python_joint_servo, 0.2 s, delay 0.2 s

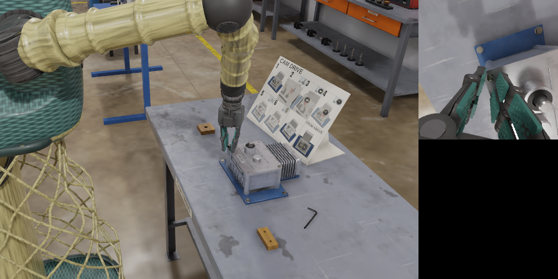R joints 111 26 40 111 -83 -46 -166, 662 -104 976, 0 0 -100, 86 -50 0, 19. Torso joints 845. Base. Camera 260 -1306 1757, 22 83 -52, 97 -25 3
arm.servo_j([1.939, 0.453, 0.690, 1.931, -1.455, -0.800, -2.906])
arm.gripper.move(0.019)
torso.move(0.845)
base.move(0.000, 0.000, 0.000)

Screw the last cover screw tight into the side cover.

arm.servo_j([1.940, 0.454, 0.689, 1.933, -1.455, -0.800, -2.921])
arm.gripper.move(0.000)
